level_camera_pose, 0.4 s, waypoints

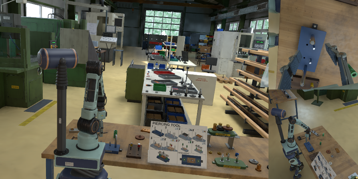R -211 771 1724, 1 100 0, -41 0 91, 78. Base. Camera 906, 2 23 97, 100 -8 0
R447693681501600500459500591078 B500500500

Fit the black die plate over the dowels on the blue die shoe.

R412693673500600500486500599078
